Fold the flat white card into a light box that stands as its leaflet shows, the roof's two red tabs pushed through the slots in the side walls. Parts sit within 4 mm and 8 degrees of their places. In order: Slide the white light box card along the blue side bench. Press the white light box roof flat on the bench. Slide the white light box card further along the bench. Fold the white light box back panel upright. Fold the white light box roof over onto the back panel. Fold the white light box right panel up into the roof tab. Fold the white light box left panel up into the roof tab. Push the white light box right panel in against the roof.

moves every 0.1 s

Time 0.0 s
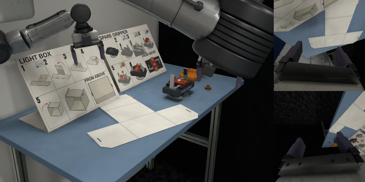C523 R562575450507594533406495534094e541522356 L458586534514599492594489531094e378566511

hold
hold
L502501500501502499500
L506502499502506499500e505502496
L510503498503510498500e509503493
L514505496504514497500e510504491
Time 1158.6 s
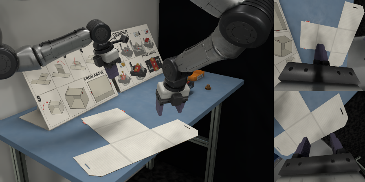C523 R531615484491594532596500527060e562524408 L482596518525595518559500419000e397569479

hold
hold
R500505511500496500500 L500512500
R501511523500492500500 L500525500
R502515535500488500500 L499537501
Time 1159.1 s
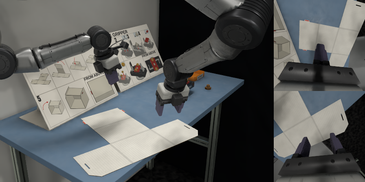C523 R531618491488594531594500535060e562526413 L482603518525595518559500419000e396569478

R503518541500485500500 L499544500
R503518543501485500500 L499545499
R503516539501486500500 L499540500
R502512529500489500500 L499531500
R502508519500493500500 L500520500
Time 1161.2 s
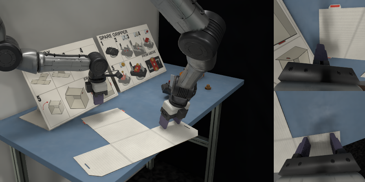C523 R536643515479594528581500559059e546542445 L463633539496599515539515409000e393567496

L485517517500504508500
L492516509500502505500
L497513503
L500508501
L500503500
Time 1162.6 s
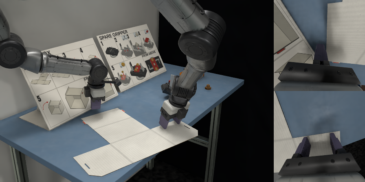C523 R536643515480594527581500559059e547542445 L460640543490598515536517408000e396566501

L500511500
L500511500
L500508499
L502505497
L503503495
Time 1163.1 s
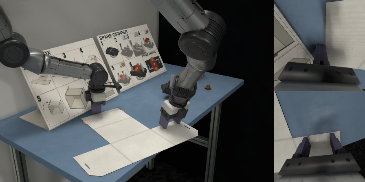C523 R536643515480594527581500559059e547542445 L460645542490598515536517408000e399565501

L504502495
L504502494
L504500494
L503497495
L502494497500501499500
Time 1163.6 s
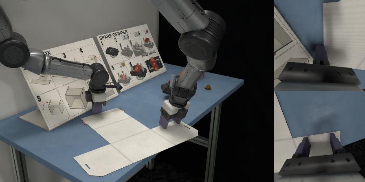C523 R536643515480594527581500559059e547542445 L461644541490598515536518408000e399566500

L502492498501501497500
L502491498503500493500
L502491498505500489500
L502491497506499486500
L503491496505497484500
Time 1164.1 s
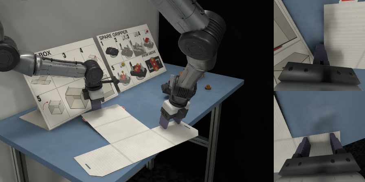C523 R536643515480594527580500559059e547542445 L461640541504597522539519410000e390568496

L503491495504496483500
L503490495503495483500
L504489495503495484500
L504488494502495484500
L505485492499494486500
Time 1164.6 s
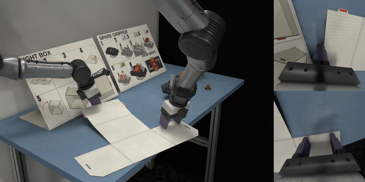C523 R536643515480594527580500560059e547542445 L462634539530590530552511416000e379570488

L506482490497495489500
L508477488497496493500e494501492
L510472485497497496500
L513470483498499497500
L514470481
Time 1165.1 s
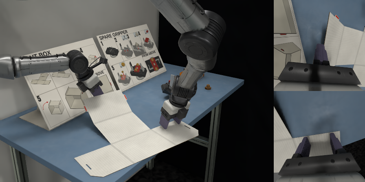C523 R536643515480594527580500560059e547542445 L466623534538588529559501419000e376571482

L516469477
L519468473500500500500
L520471471
L519474473
L517479475
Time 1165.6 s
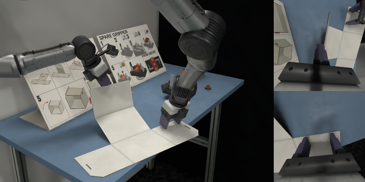C523 R536643515480594527580500560059e547542445 L476605519539588529559500419000e383571474

L514484479
L508491487
L502498496
L500501499
hold
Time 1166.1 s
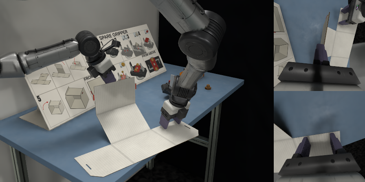C523 R536643515480594527580500560059e547542445 L480601514539587529559500419000e387570470

hold
hold
L499501500
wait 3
Le496501510
L500501499e491502528
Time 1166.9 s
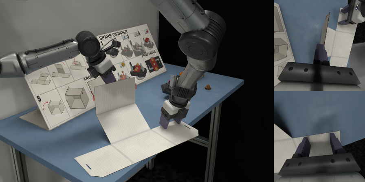C523 R536643515480594527580500560059e547542445 L481601513539587529559500419000e386570472

Le488501540
Le489499544
Le492496544
Le494494544
Le497492543
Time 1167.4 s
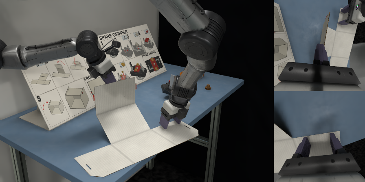C523 R536643515480594527580500560059e547542445 L481601513539587529559500419000e381569495

Le499490542
L500499499500500500540e502488538
L503497494500500500540e506493520
L507494488499500500540
L512492481499499501540
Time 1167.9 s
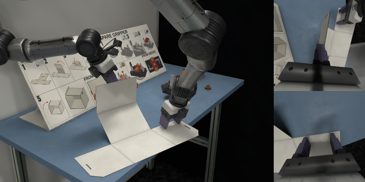C523 R536643515480594527580500560059e547542445 L483599510539588529560500420004e383565508

L516492477499499501540
L520495472498500501540
L521499471498500502540
L522504470498500502540
L521509471498500502540e525499484
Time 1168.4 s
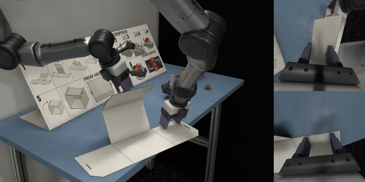C523 R536643515480594527580500560059e547542445 L493598496536589527560499420044e397566499

L518514474498500502537
L516517478498501502500
L512518482498501502500
L510518486
L507516488
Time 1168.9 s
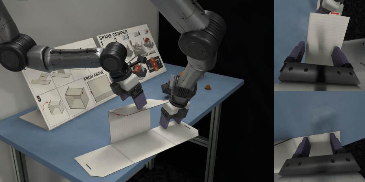C523 R536643515480594527580500560059e547542445 L502607485533591524560499420081e406565491

L505513490
L504508493e506498499
L502505496e506497505
hold
L500502500
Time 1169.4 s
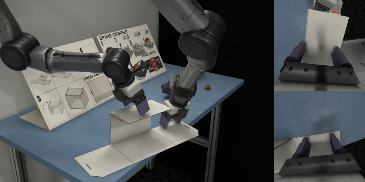C523 R536643515480594527580500560059e547542445 L504611482533591524560499420081e409565490

hold
hold
L499500500
hold
hold
R500501500500501500460e501498503 L499503500
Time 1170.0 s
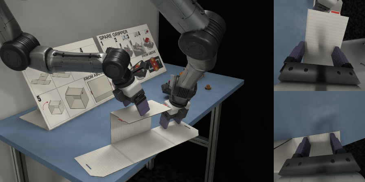C523 R536643515480594527580500560059e547542445 L504611482534591523560499420081e409565490

R503494502500500499460 L500505500
R509488506499498496460 L500505499e502499503
R515486508497496492460 L500505499e502498506
R518491511496494489460 L499505501
R518498511495492488460 L499505501499500500500
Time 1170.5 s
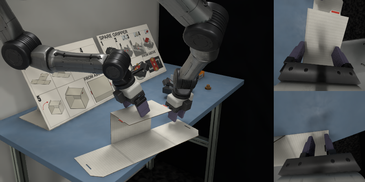C523 R543639519491597522575493566026e549537449 L504612481533591524560500420081e410564492

R519500510494492487500 L499504501
R519500511494492486500
R518503510495493487500 L499504501
R514506509496494489500
R510510505497495492500
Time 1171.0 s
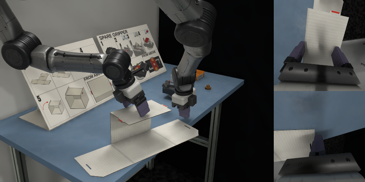C523 R552640524510599513564484575000e545537459 L504612482533591524560499420081e410564492

R505513503498497496500
R501513500499499498500
R499510499
R497506497
R495503496
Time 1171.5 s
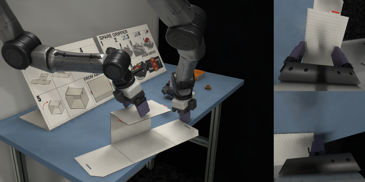C523 R553645524513598512561482577000e539540463 L504612482533591524560499420081e410564492

R494504496
R494503496
R495501496
R496498497
R496495497500500501500
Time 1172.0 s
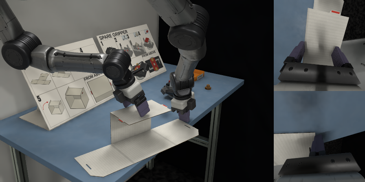C523 R552644523514598512561482577000e540540462 L504612482533591524560499420081e410564492

R496494498501500502500
R496493497504499505500
R496493497507499509500
R496494496508502512500
R495495496508504513500
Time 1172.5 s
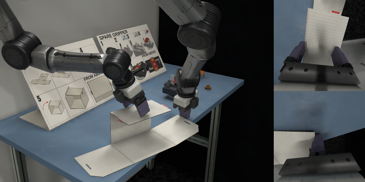C523 R552640523501597523565482574000e546537455 L504612482533592524560499420081e410564492

R494496496507506513500e509498486
R494496495505508513500
R493492494503510513500
R492488493500510512500
R489482491497506510500
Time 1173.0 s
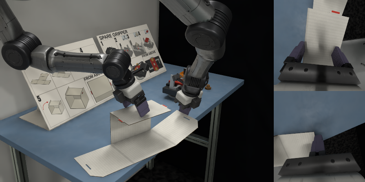C523 R550634521485594530579493560000e551536448 L504612482532592524560499420081e410564492

R486477489496502508500
R481473486497500505500
R476470482
R470471478
R467476476
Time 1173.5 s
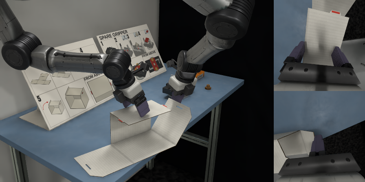C523 R541620515481594528580499560000e561527437 L504612482532592524560499420081e410564492

R467483476
R472487479500500501500
R476491482
R481495486
R486497490
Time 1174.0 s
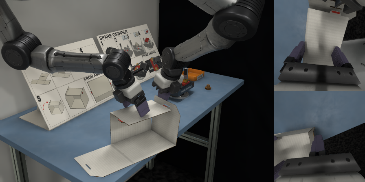C523 R526613503480594528580500560000e563525428 L504612482533592524560499420081e410564492

R489499492e501498498
R491500494e500499499
R493500496
R495500497
hold
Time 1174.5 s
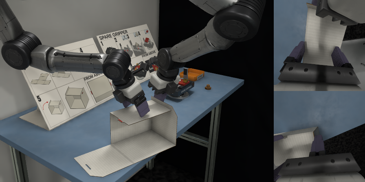C523 R523613501480594528580499560000e563525427 L504612482532592524560499420081e410564492

hold
R500499501 L500503501500500499460
R503497503 L499501501499499499460
R503487504 L498493500497496499460
R499478502 L495486497496492498460
R484479498 L492485494494488498460
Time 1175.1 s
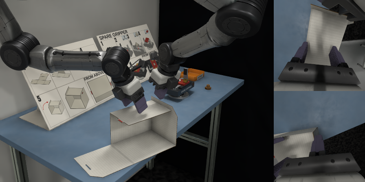C523 R524607502480594528580500560000e564522427 L503609481532592523565496424061e409565491

R470486496 L487490491492485498460
R465500496 L482497489492484498460
R471513496 L481501488492484499460
R484519498 L482502487492484499466e483506484
R495519499 L482502487492483498500e482505484
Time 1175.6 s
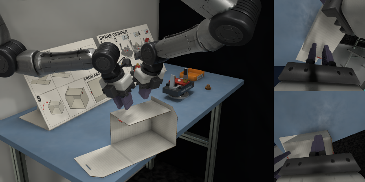C523 R510608500479594527580500560000e561528428 L495606476529594518582485445020e400568482

R499516500 L481503488492483498500
R500512499 L481503487492483499500
R500508499 L481505488492483500500
L481506488492483500500
L480508488493483501500
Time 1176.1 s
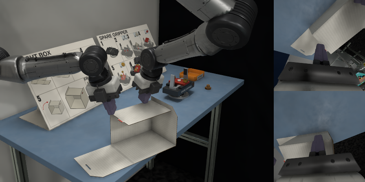C523 R509612501479594528580500560000e559530429 L484609468526596512595476481000e390570470

L480509487494482502500
L481510488494482502500
L481511488494483503500e489498481
L481513488494483504500e491498483
L482514489495483505500
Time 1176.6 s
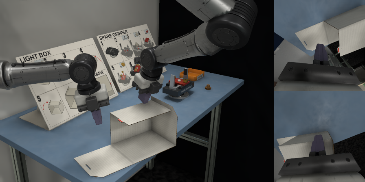C523 R509612501479594527580500560000e560530429 L474615462518598508597481517000e383569459

L482515489495483506500
L482517489495483507500
L482518489495483507500
L482519489495483507500
L483519489495483508500
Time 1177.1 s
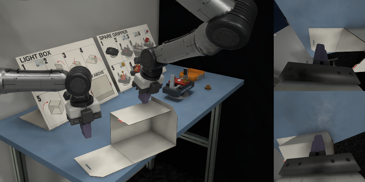C523 R509612501480594527580500560000e560530429 L464624456504600502587495548000e382566448

L483519489495484508500
L483519490496484508500e502496491
L483519489496484508500e502497493
L485517490496486507500e502500499
L486517491496488507500e501502505
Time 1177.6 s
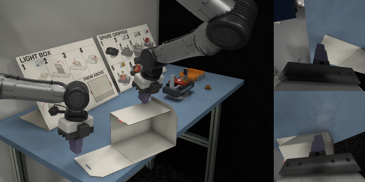C523 R509612501480594528580500560000e560530429 L457634450491599493570511570000e383564444

L490517496497491505500e503502506
L496516498499495502500e504501504
L498510499
hold
hold
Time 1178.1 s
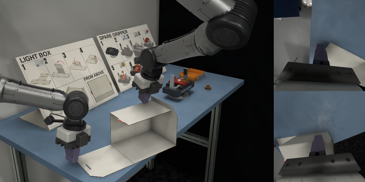C523 R509612501480594528580500560000e559530429 L453641449487598489561517577000e384565446

hold
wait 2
L500505499
L500510499
L501510500
L501507500e504503509
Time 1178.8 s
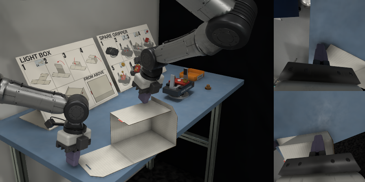C523 R509612501480594528580500560000e559530429 L454644448487598489561517577000e385565446

L503505502e503504513
L504503504e504504511
L505503505e505503507
hold
L505501505
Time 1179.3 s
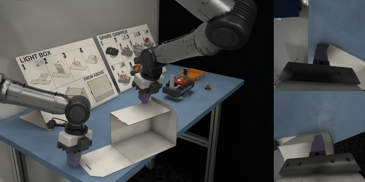C523 R509612501480594528580499560000e560530429 L454645448486598488562518576000e386566450

L505498505501499499500
L502495502500499500500
L501492502499499498500
L502491502496499495500
L502491503493500492500
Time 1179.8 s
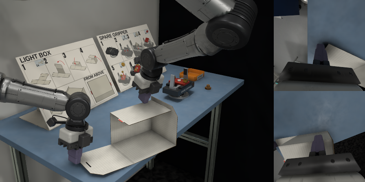C523 R509612501480594528580500560000e560530429 L455642449489598485562519576000e384567450

L503492503492502489500
L503493504492504487500
L503494504493506487500
L503493505495508487500
L505490506497510487500e486503514
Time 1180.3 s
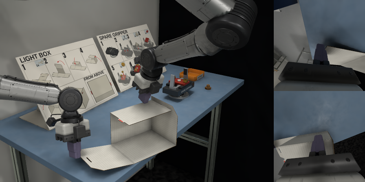C523 R510612501480594528580499560000e560530429 L456639450508595471573515567000e376568453

L506487507500510488500e487503514
L508481508502506490500e490501508
L512476510504502492500
L517471514503500495500
L523468517
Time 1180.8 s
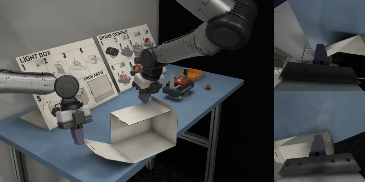C523 R510612501480594528580499560000e560530429 L461627454519594472580501560000e372568456

L528469522
L531474524
L531482523e530503516
L527486519
L522491516
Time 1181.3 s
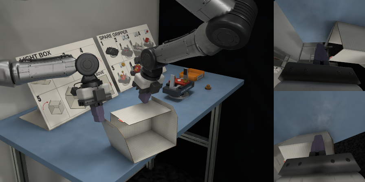C523 R510612501480594528580500560000e560530429 L476614466520594473580500560000e386569462

L517495513
L513497510
L509499507
L507500505
L506500504
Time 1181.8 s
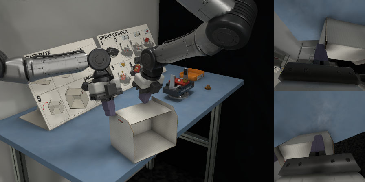C523 R510612501480594528580500560000e560530429 L483613471520594473580500560000e394569466

L503500503
hold
hold
R499506497 L497500498500500499540
R499502497 L491499494501500499540
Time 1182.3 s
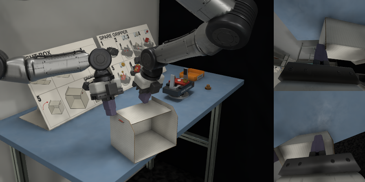C523 R510612501480594528580499560000e560530429 L484613471520594472580500560000e394569466

R499489498 L481496486501499499540
R501474497 L474491479500497499540e471500484
R512467491500498500500 L472483475501492498540e465498476
R523471482500496500500 L473477475503487497540e463494468
R533484473500494500500 L476477476503485497540e466491466
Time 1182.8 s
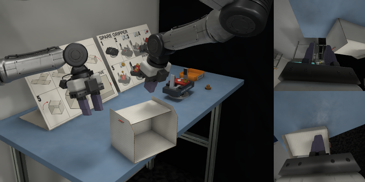C523 R516599495479594527578500563000e565521423 L469604459528594479571495571037e379568455

R538496469500492501500 L480480480503486497540e472490470
R541500468500491501500 L485485486502489498540
R542500467500491500500 L490489490502493499540
R541500468500492500500 L495495495501496499534
R540502468500492500500
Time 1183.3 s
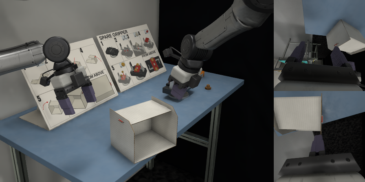C523 R539599477474594523567500575000e570506407 L463598453533593486559491580082e368564443

R538508470500492500500
R534516473500493500500
R521532483e499507505
R508546494500498499500
R500552501
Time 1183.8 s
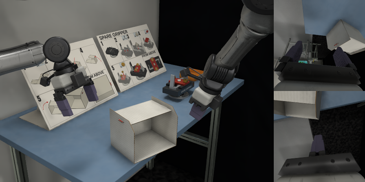C523 R551615468472594521560500580000e570506406 L463598454533593486559491580094e368564443

R498552500
R496546502
R493538506
R490526508
R490515507
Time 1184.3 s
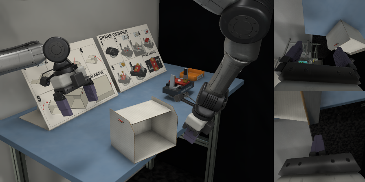C523 R548635470472594521560500580000e564523415 L463598454533593486559491580094e368564443

R495507504
R498503502
hold
hold
hold
R496499503
